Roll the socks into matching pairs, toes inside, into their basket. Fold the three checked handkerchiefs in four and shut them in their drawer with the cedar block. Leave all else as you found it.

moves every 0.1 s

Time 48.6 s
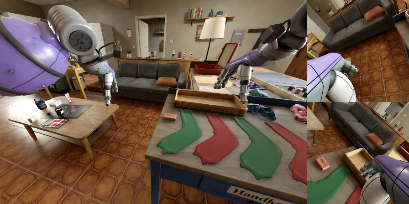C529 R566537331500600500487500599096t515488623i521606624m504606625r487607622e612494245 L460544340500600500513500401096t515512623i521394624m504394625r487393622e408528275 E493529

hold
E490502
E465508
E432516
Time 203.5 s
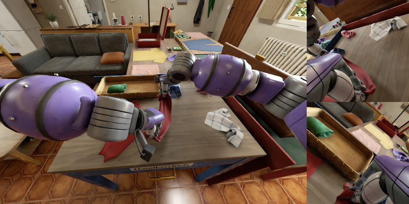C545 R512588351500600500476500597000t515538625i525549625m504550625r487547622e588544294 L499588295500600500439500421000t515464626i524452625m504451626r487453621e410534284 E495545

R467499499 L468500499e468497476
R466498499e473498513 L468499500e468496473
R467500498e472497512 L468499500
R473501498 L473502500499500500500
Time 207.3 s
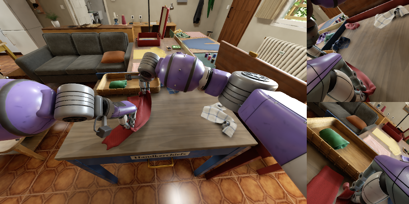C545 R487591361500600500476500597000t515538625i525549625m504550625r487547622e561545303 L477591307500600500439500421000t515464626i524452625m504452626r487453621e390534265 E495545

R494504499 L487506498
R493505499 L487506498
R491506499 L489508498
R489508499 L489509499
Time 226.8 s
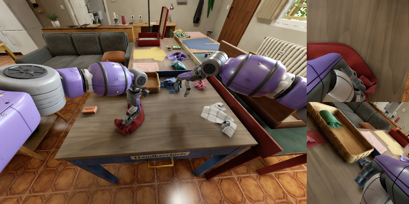C545 R539591360500600500450500587052t515513624i521580625m504581625r487581621e602543284 L467607319443550434467413463000t515464625i523451625m504452626r488453621e435537294 E495545

L504505506
hold
L501501501
hold
hold
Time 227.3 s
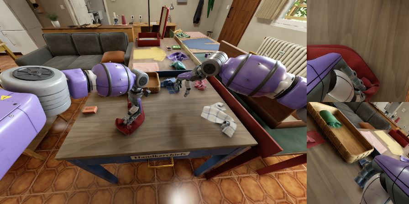C545 R539591360500600500450500587052t515513624i521580625m504581625r487581621e602543284 L468608320443550435467413462000t515464625i523451625m504452626r488453621e437538295 E495545

L501500502
L503501504
L504502505
L503502504
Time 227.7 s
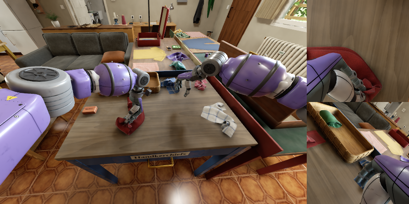C545 R539591360500600500450500587052t515513624i521580625m504581625r487581621e602543284 L469608322443550435467413462000t515464625i523451625m504452626r488453621e439539295 E495545

L502501502
hold
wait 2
L500499501t501482494i497508497m501504498r499498501
L501498502t500496497i498496500m500492499r499487502
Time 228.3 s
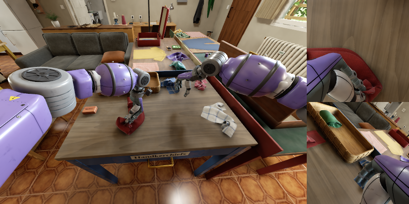C545 R539591360500600500450500587052t515513624i521580625m504581625r487581621e602543284 L470608322443550435467413462000t515464625i523451625m504452626r488453621e440539295 E495545

L502498502t500511499i500482501m500477502r499478501
L502498502t500517499i499476500m500476499r499476500
L502497502t500519500i499478499m500482499r501484499
L502497502t500510500i499488499r501492499
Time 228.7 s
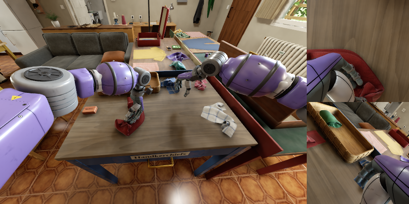C545 R539591360500600500450500587052t515513624i521580625m504581625r487581621e602543284 L470607323443550435467413462033t515477624i521429626m504428625r486428622e442539295 E495545

L502498502m500497500
L502498502
L503496503501500499500i500501500
L504494505503500498500
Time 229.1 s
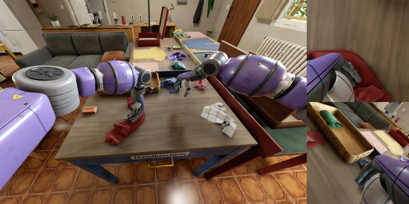C545 R539591360500600500450500587052t515513624i521580625m504581625r487581621e602543284 L471606324443551435466414462040t515481624i521425625m504426625r487426622e443538295 E495545

L504494506503500498500
L504494505503500498500
L505494505503500497500
L504493505503500497500e498491500
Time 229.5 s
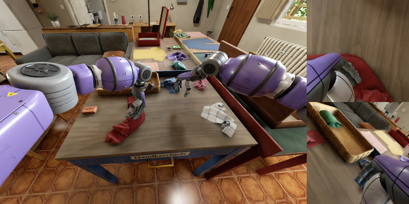C545 R539591360500600500450500587052t515513624i521580625m504581625r487581621e602543284 L473604327445555437464417458040t515481624i521426625m504426625r487426622e442537296 E495545

L502492503506500494500
L499491500510500491500
L498490498512500490500
L498490498512500490500
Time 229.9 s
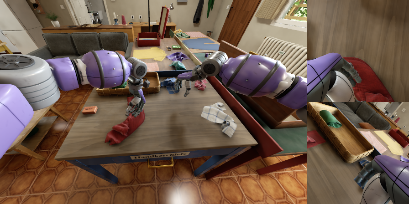C545 R539591360500600500450500587052t515513624i521580625m504581625r487581621e602543284 L474600328452569446455428448040t515481624i521426625m504426625r487426622e432532294 E495545

L499490498511500490500
L498491497511500490500
L495492495512500489500
L492495492512500488500
